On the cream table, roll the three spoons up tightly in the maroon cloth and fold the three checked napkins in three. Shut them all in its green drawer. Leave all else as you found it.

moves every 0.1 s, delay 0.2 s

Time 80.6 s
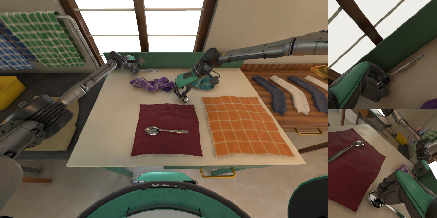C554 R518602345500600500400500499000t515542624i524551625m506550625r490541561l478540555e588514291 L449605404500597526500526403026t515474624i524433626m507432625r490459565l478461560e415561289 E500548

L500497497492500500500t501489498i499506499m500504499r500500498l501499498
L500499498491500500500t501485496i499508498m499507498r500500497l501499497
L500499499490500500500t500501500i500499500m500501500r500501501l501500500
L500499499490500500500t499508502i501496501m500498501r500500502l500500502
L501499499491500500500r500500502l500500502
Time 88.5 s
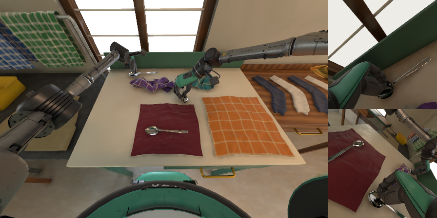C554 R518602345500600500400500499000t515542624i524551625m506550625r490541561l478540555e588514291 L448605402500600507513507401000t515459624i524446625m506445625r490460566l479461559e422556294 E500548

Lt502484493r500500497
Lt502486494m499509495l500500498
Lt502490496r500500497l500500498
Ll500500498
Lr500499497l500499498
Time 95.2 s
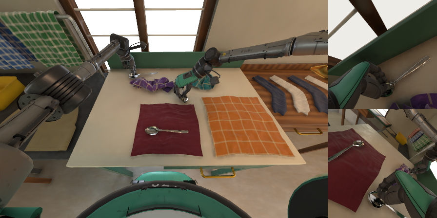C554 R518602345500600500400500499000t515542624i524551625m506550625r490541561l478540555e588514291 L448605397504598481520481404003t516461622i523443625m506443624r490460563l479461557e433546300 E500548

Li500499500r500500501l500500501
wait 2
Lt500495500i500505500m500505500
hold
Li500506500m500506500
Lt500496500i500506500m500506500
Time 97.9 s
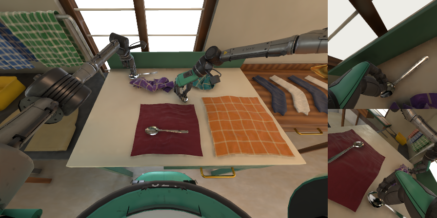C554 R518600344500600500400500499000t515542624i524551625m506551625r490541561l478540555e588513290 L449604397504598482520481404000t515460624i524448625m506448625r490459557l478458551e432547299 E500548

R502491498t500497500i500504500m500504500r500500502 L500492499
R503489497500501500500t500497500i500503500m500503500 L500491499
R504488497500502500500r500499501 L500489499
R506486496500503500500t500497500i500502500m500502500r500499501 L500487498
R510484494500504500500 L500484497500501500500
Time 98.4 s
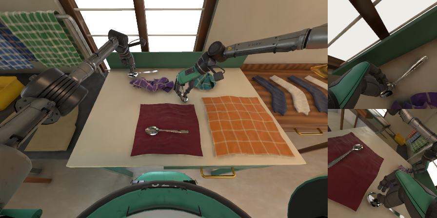C554 R519595343500600500400500500010t515535624i524559625m506559625r490541565l479539560e590510288 L449600397504598483520482404000t515460624i524448625m506448625r490457556l478458551e430547299 E500548

R514482493500505500500t500498500i500502500m500502500 L500481497
R518480491500507500500r500500501 L500479496500501500500
R522480489500508500500t500498500i500503500m500502500 L501478496500501500500
R524480488500510500500m500502500 L501480495500502500500
R525481488500510500500t500498500m500502500e522490472 L501483494
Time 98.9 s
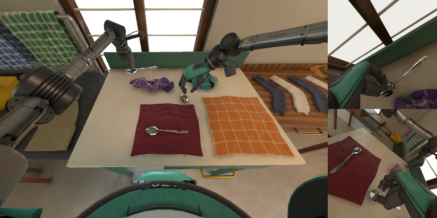C554 R526587340500600500400500510015t515532624i524562625m507562625r490540566l479539560e596503282 L448592395504598483519483403000t515460624i524448625m506448625r490457556l478458551e427546299 E500548

R526483488500511500500 L500488493500501500500
R527487487499511500500t500498500i500502500m500502500 L501493492500501500500
R527489486499512500500 L503497490499502500500
R528491486499512500500t500498500m500502500 L504499485499502500500
R528491485500513500500 L506499480499503500500
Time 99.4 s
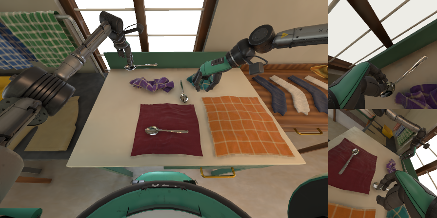C554 R539579334500600500404500528020t515529624i524565625m507565625r490540566l479539560e606498268 L449585392503599483517483403000t515460624i524448625m506448625r490457556l478458551e422546298 E500548

R529492484500514500500i500501500 L507499475
R529492483500514500500 L510500471499503499500
R530493482499515499500t500499500m500501500e514502461 L511500468499503499500
R530494482499515499500e510501461 L512500467498503500500e482508488
R530495483499515500500t500498500i500501500m500501500e506496462 L513500465498503500500t500490496
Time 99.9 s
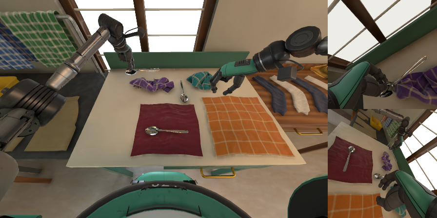C554 R554574326499600501414499550023t515528624i524566625m507566625r490540566l479539560e615497250 L453585381503598482512482402000t515460624i524448625m506448625r490457556l478458551e415551293 E500548

R530495483500515500500e500489464 L513500464498503500500
R530495483500515499500m500501500e495484466 L513499464498503499500
R530496483500515499500 L512499464
R528498483499514499500i500501500 L512500465498502500500
R527498485499514499500 L512500467498503500500
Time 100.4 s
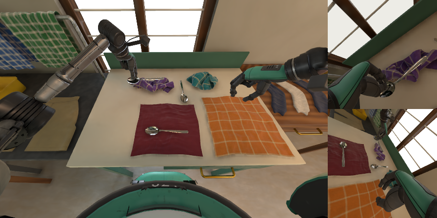C554 R569572317499600501430499572026t514526624i524567625m507568625r490540566l479539560e617495231 L459585363502598480507480402000t515460624i524448625m506448625r490457556l478458551e406556287 E500548

R525498486499513499500 L512500469498503500500
R523499487500512500500 L511500470498503500500
R517499490500509500500 L508499478
R509500495 L504499489
R502500498
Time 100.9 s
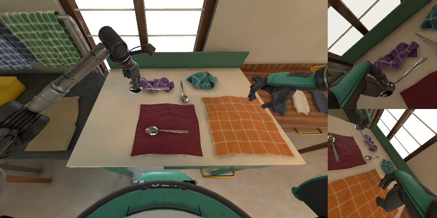C554 R582571310499600501449499586027t514526624i524568625m507568625r490540566l479539560e612487218 L465585346501598478503478403000t515460624i524448625m506448625r490457556l478458551e402559283 E500548

hold
hold
hold
L505501490499501499500
L510502481497503499500
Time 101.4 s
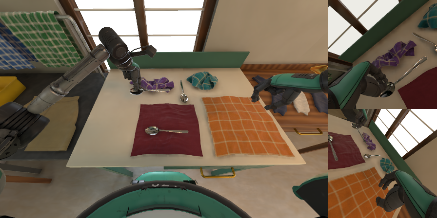C554 R583571309500600500450499587027t514526624i524568625m507568625r490540566l479539560e611486216 L465585345501597477503477403000t515460624i524448625m506448625r490457556l478458551e402560282 E500548

L513503475496504499500
L514503473496504499500m501503499
L515504471496504499500
L516505470495504498500
L516506469495504498500
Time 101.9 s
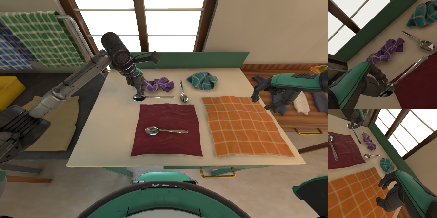C554 R583571309500600500450500587027t514526624i524568625m507568625r490540566l479539560e610486216 L470586336501596473498473404000t515460624i524448625m506448625r490457556l478458551e402562281 E500548

L515506470495504499500e501505498
L515506471496504499500
L514506472496504499500
L513507475496503499500
L511507478497502499500
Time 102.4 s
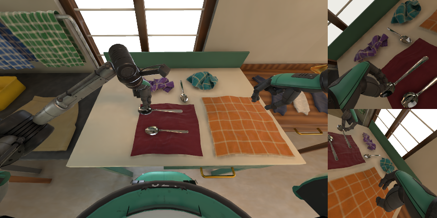C554 R583571309500600500450500587027t514526624i524568625m507568625r490540566l479539560e610486216 L479589319501594466490466406000t515460624i524448625m507448625r490457556l478458551e402565279 E500548

L508507483
L506507487499501499500
L504508490
L504508491
L503508492
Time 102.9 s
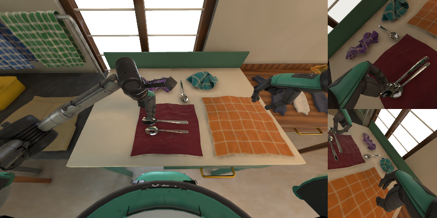C554 R583571309500600500450500587027t514526624i524568625m507568625r490540566l479539560e610486216 L483593309501593462487463408000t515460624i524448625m507448625r490457556l478458551e404568278 E500548

L503508493
L502508494
L501507496t502490497m499504498
L501507497
L501507498
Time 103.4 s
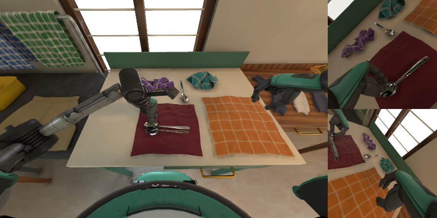C554 R583571309500600500450500587027t514526624i524568625m507568625r490540566l479539560e610486216 L485597306501592462487462408000t515460624i524448625m507448625r490457556l478458551e404570276 E500548

L501506499
L500505499
hold
hold
hold
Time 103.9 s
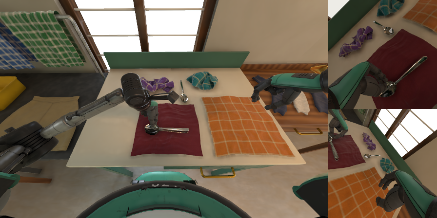C554 R583571309500600500450500587027t514526624i524568625m507568625r490540566l479539560e610486216 L485601305501592462487462408000t515460624i524448625m506448625r490457556l478458551e403571275 E500548

L500500500
L500501500
L500502500
L500502500
L500502499
L500502499
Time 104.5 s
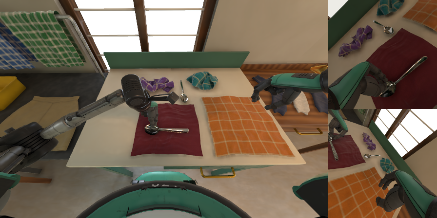C554 R583571309500600500450500587027t514526624i524568625m507568625r490540566l479539560e610486216 L485601305501593462487463408000t515460624i524448625m506448625r490457556l478458551e403572274 E500548

L500502499
L500502500
L500502499
L500502499
hold
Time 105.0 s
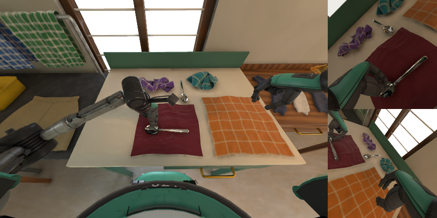C554 R583571309500600500450500587027t514526624i524568625m507568625r490540566l479539560e610486216 L485603305501593462487463408000t515460624i524448625m506448625r490457556l478458551e403572274 E500548

hold
hold
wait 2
L500501500
hold
hold
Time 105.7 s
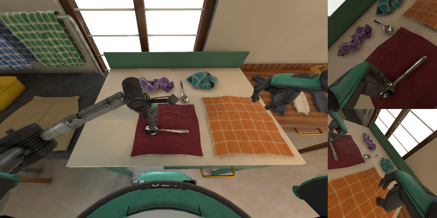C554 R583571309500600500450500587027t514526624i524568625m507568625r490540566l479539560e610486216 L485603304501593462487463408000t515460624i524448625m506448625r490457556l478458551e403572273 E500548

L500499500
hold
hold
hold
hold
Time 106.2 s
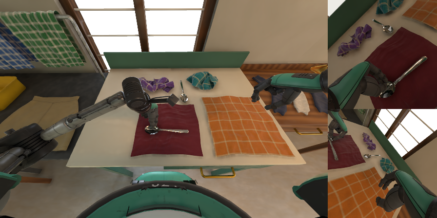C554 R583571309500600500450500587027t514526624i524568625m507568625r490540566l479539560e610486216 L485603305501593462487463408000t515460624i524448625m506448625r490457556l478458551e403572273 E500548

hold
Lt501494498i499503499m500502499
Lt500499500i500501500m500501500
Lt500501500i500499500m500499500
Lt500502500i500499500m500498500
Lt500502500i500498500m500497500
Lt500503500i500497500m500497500
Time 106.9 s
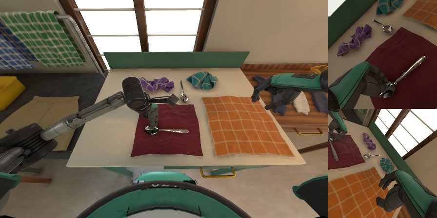C554 R583571309500600500450500587027t514526624i524568625m507568625r490540566l479539560e610486216 L485603305501593462487463408000t515461624i524446626m506447625r490457556l478458551e403572273 E500548

Lt500507500i500492500m500491500r500501502l500501501
Lt500505500r500502506l501502505
Lt500504500r500501504l500502504
Lr500503504l501501506
Lr500502504
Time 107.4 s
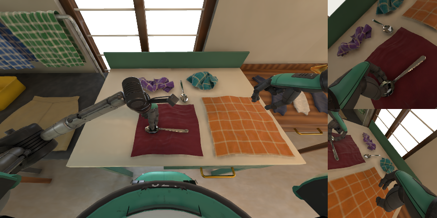C554 R583571309500600500450500587027t514526624i524568625m507568625r490540566l479539560e610486216 L485603305501593462487463408014t515468624i524439626m506438625r490459560l479460553e403572273 E500548

Ll501500504
Ll500500502
Lr500500502
Lr500499501
Lr500499501
L500497500r500499501
L500495500
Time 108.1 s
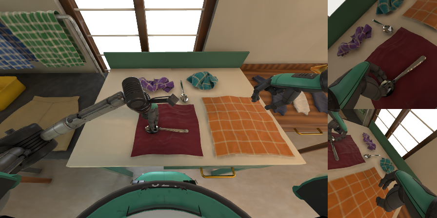C554 R583571309500600500450500587027t514526624i524568625m507568625r490540566l479539560e610486216 L485603305501593462487463408016t515469624i524438626m506437625r490461565l479461559e403572273 E500548

L500493500
L500493500
L500492500
L500491500t500501500i500499499m500499500
L500490500
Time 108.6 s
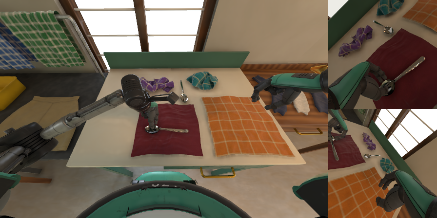C554 R583571309500600500450500587027t514526624i524568625m507568625r490540566l479539560e610486216 L485601305501593462487463408016t515469624i524438626m506437625r490460566l479461559e403572274 E500548

L498490500t500502500
L493489501502500501500t500501500
L484488502504500501500t500502500i500498500m500499500
L475487502506501500500t500501500
L465488502507501500500t500502500i500498500m500498500
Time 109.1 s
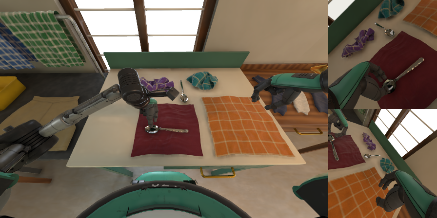C554 R583571309500600500450500587027t514526624i524568625m507568625r490540566l479539560e610486216 L484596305501593463487463408019t515470624i524437625m506436625r490460566l479460559e403570275 E500548

L457488502509501500500
L451488503511501500500t500502500i500498500m500497500
L450488503511502500500
L463492503508501500500
L483496502
